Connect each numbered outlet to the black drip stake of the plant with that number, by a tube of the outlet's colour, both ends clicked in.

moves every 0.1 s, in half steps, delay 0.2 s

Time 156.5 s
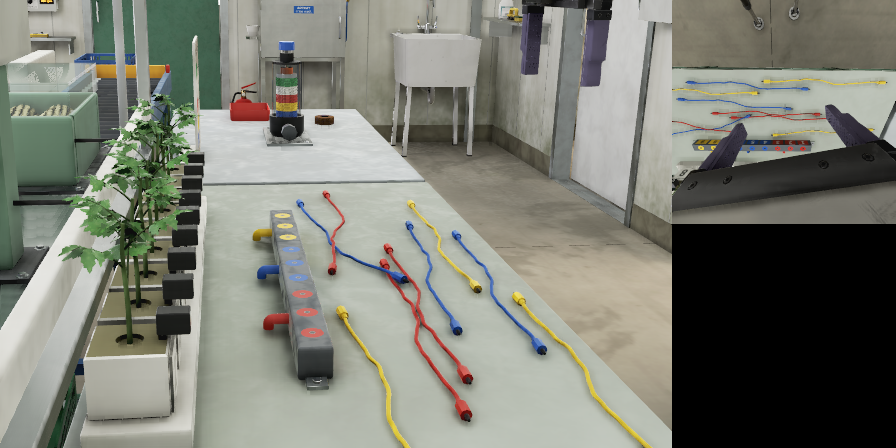C516 R565526498500600500536500407110e627503445

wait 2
R500498500
R500486500e500486500
R500470500e500468500
R500454500e500454500
R500446500e499450503
R500446500e499452503
R500452500e498456501
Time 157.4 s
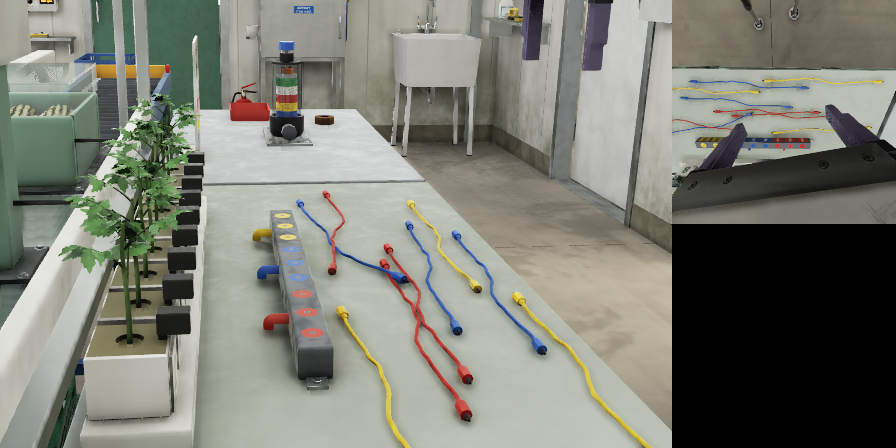C516 R565520498500600500536500407110e627497445

R500456500e500458500
R500464500e501460497
R500480500e503470496
R500494500
hold
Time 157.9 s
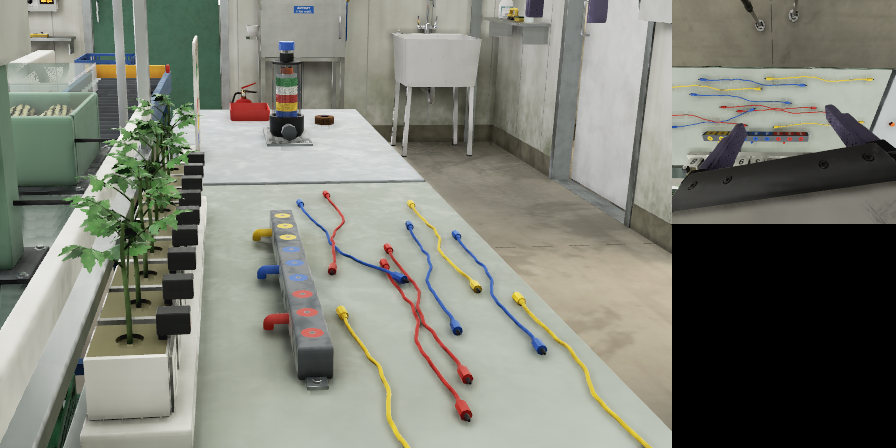C516 R565507498500600500536500407110e627484445

hold
hold
R499500503500498500460
R494506506502490499460
R488514511503478496460
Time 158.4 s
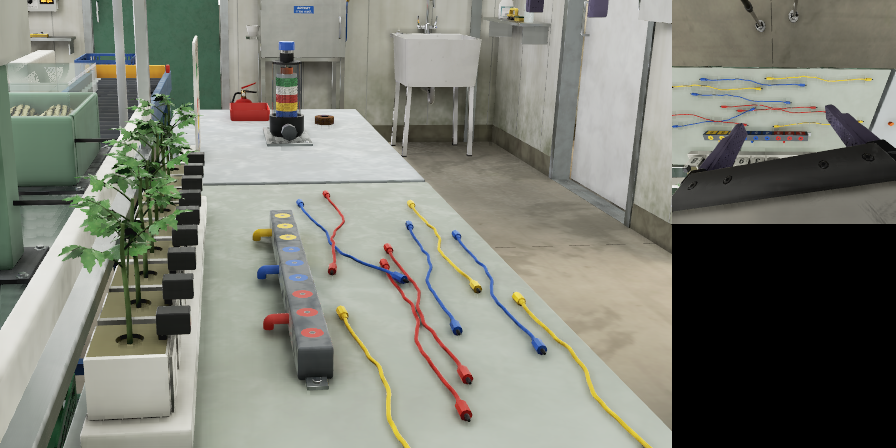C516 R565507498500600500537500407110e627484445

R480522518503462496500
R473528526504448495500e474496507
R467536531507436492460e452518499
R460540535509428491460e443532494
R459544538511424492460e452530496
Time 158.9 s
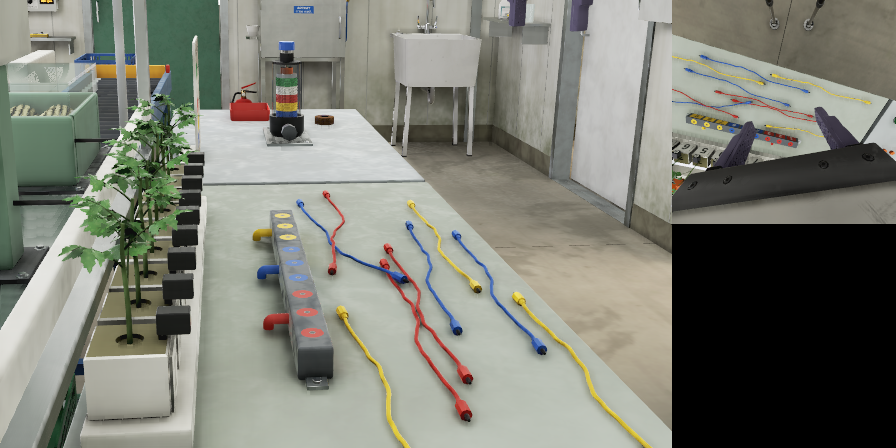C516 R560512503503600503563500423076e625482447

R460542540512422493468e458536493
R461542537514422497500e466538491
R461542537517424498500e474540489
R460542535518424499500e476548485
R461542537518424499500e484538488
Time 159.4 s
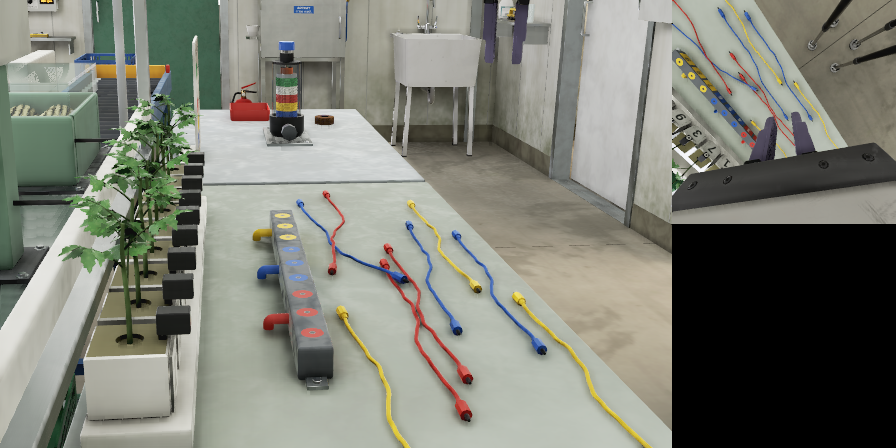C516 R549524514502598518599500487022e611492445

R461542537517424502500e501514493
R461542537516424505500e502512495
R461542537516424509500e502520490
R461542537517424511500e503506496
R460542535516424514500e497502499
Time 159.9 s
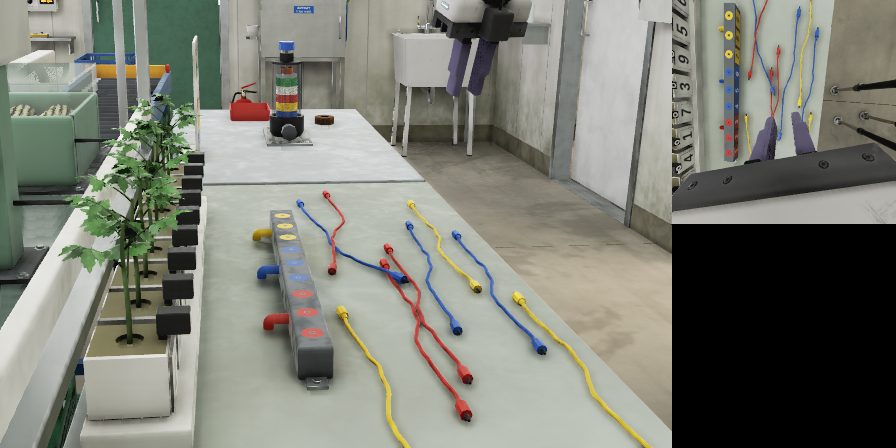C516 R539534523485595528588500547022e609497443

R462542534514424518500e485502506
R463542536513426520500e465508514
R463542536510426522500e446508522
R461542537506426524500e424504536
R460542535504426525500e402514555
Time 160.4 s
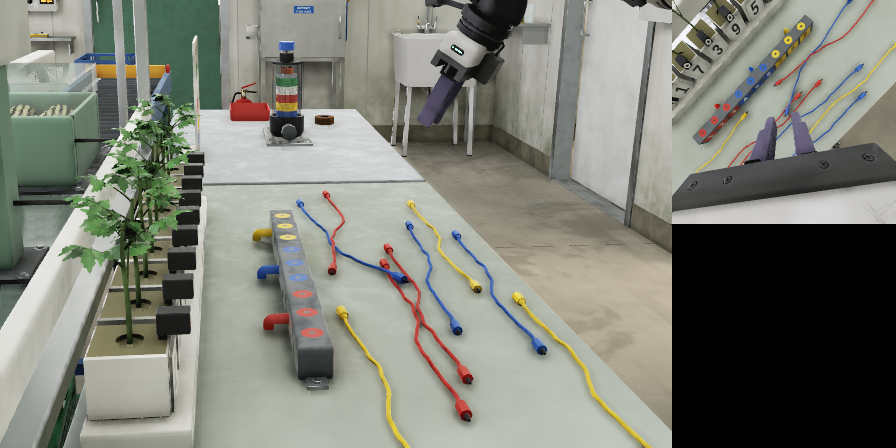C516 R529545532455587519540500592022e605499444

R460540535501426527500e388506578
R462540534499426528500e387492602
R467532531495436525500
R475526525493446522500
R482518517494460514500
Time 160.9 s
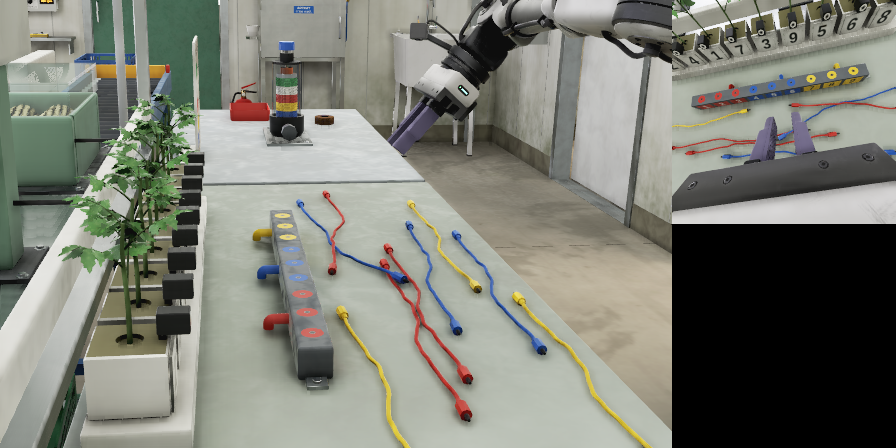C516 R518557542434572480472500596022e576500466

R488514511496474509500
R491508505498486505500
R496504502499492503500
hold
R500500500
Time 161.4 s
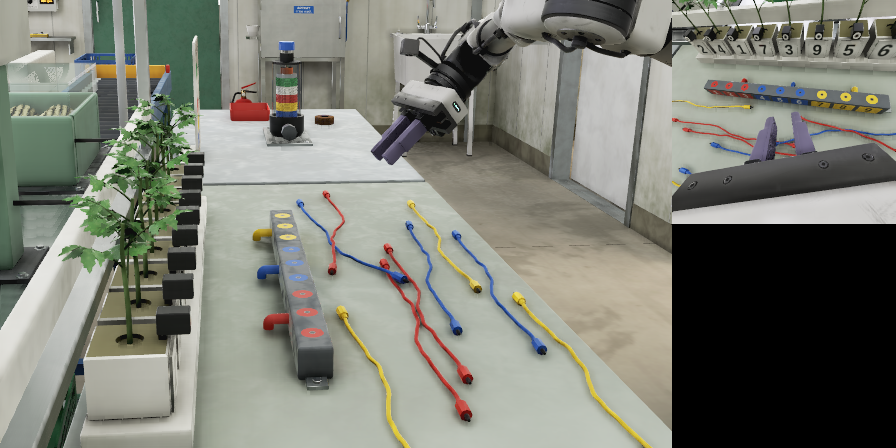C516 R515560545434566464452499587022e567500479

hold
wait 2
R490504510500490496500
R478508519502476492500
R465518532509460486500
R455528538514448484500e457526584
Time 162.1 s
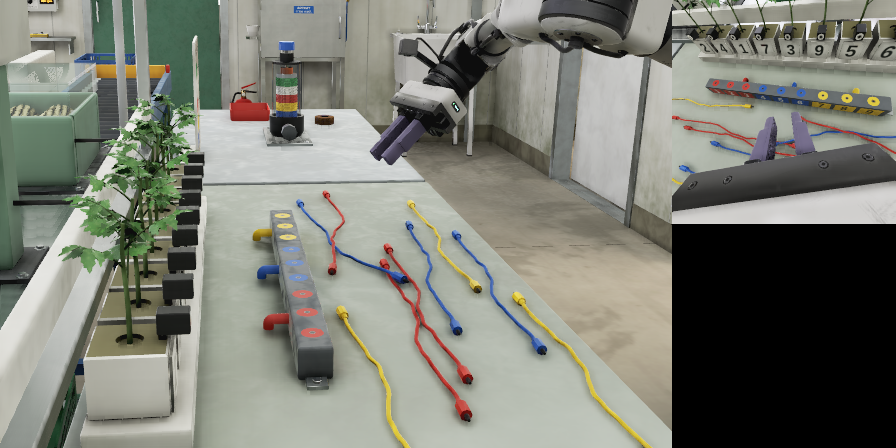C516 R514561546438567460447501585022e563502484

R447544542518436483500e460518603
R446558538520426487500e466520607
R452584521517424493500e472532597
R462602502511428499500e475556577
R478602485504446500500e483564541
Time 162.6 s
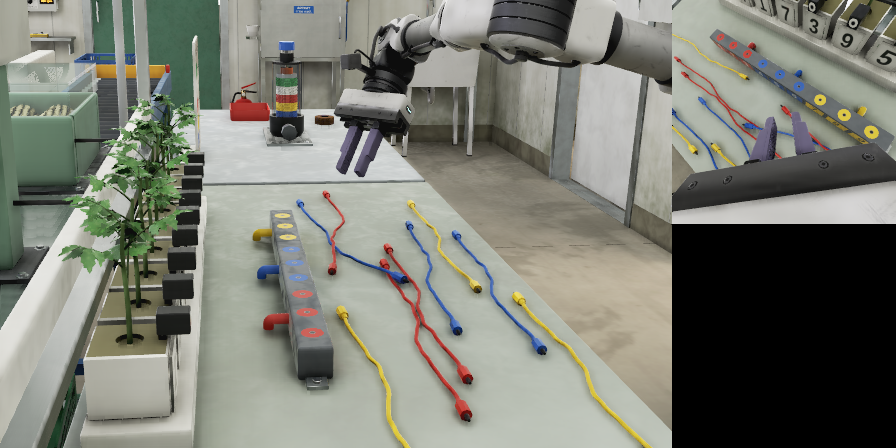C516 R502572556474580445410501544022e554509509

R491590475503464501500e490554512
R500564475501480502500e495536496
R504542482501490502500
R503524489500496500500
R501512493500498500500
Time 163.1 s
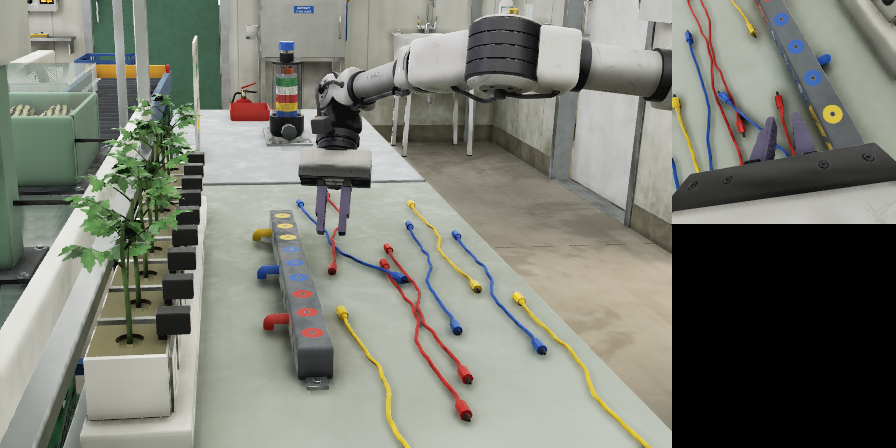C516 R498593552495581442400500509022e551520514

hold
hold
R500500500
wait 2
R501500497
R500500496
R500502491
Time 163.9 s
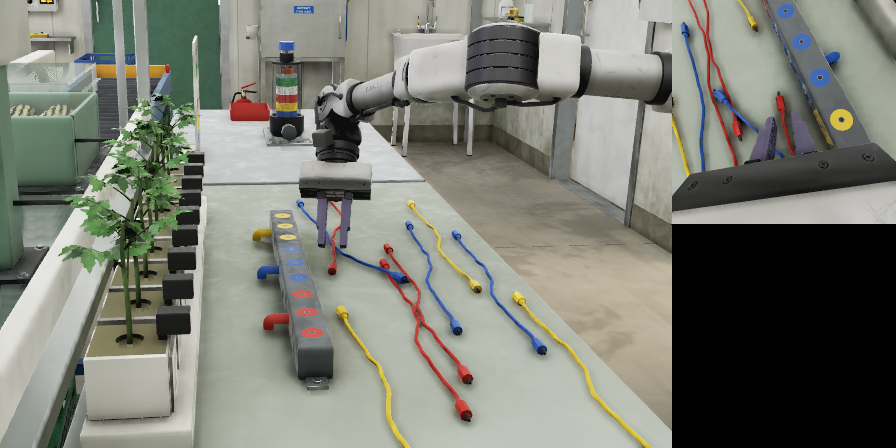C516 R499597550496581442400500507022e551522513

R501502488
R501502488
R502502490
R502504490
R499506489
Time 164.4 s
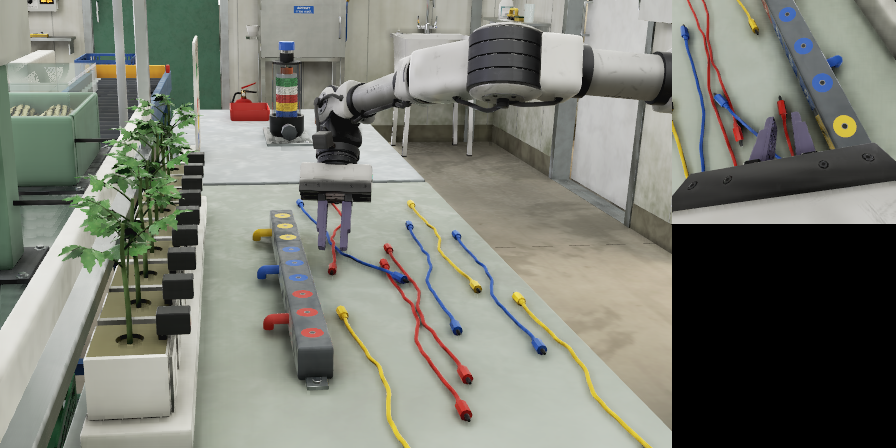C516 R499597548496581442400500507022e551522511

R499506489502500499500
R501506488
R502506490
R500508491
R501508493
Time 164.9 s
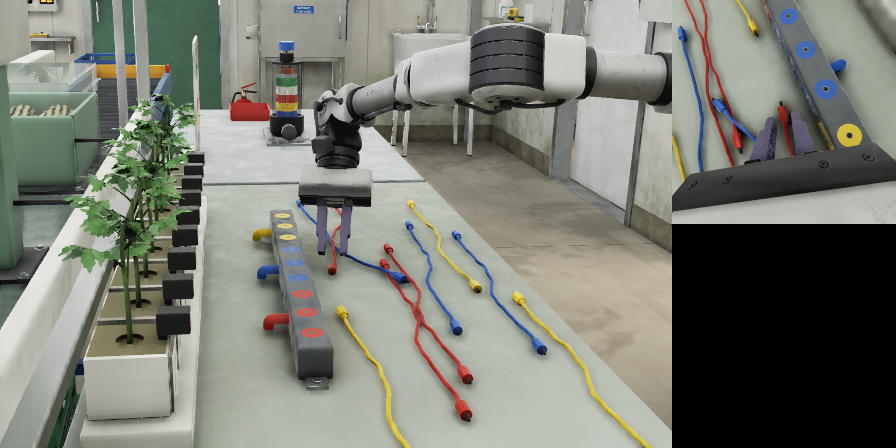C516 R499598545497582443400501507022e551522509

R501510493
R500512496
R500512496
R499512498
R499512498
